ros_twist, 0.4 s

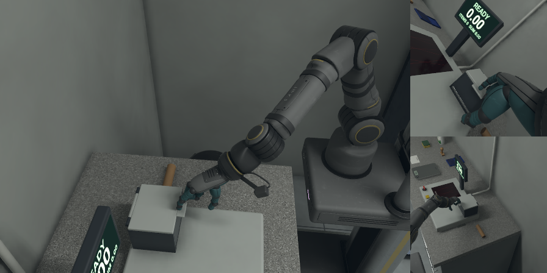R 478 322 136, 24 8 -97, 92 30 25, 41, tips 13 4 104, 12 78 105, 5 36 62. Camera 396 796 802, 9 -72 -68, -99 -11 -1

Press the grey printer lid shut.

twist: {linear: {x: 0.002, y: 0.001, z: 0.062}, angular: {x: 0.01, y: -0.05, z: 0.00}}
gripper: {position: 0.045}
thumb: {thumb_x: 0.000, thumb_y: -0.008, thumb_z: 0.000}
index: {index_x: 0.000, index_y: 0.008, index_z: 0.001}
middle: {middle_x: 0.000, middle_y: 0.000, middle_z: 0.000}
